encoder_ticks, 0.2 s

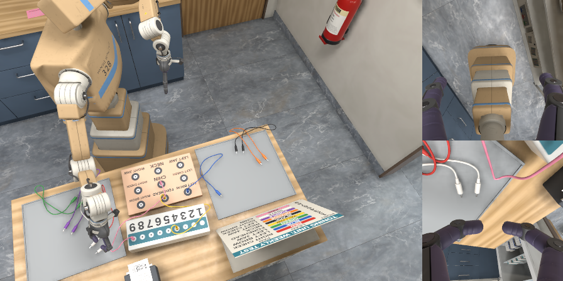R joints 3 41 61 92 -6 -113 -19, 141 -774 121, -17 -41 -90, 78 -62 13, 23, tips 0 -20 130, 0 20 130. L joints 118 -14 -103 78 -76 29 -87, 347 -18 187, 0 0 -100, 0 -100 0, 126, tips 0 75 146, 0 -74 147. Torso joints 530. Base. Camera 520 -963 1310, 3 48 -88, 100 0 3
2081,2515,2736,3100,1977,767,1833,23,0,-20,130,0,20,130,3388,1886,880,2938,1183,2382,1060,126,0,75,146,0,-74,147,530,0,0,2048

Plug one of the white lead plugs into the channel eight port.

2104,2549,2752,2972,1977,774,1814,23,0,-20,130,0,20,131,3388,1887,880,2938,1183,2382,1059,126,0,75,146,0,-74,147,530,0,0,2048
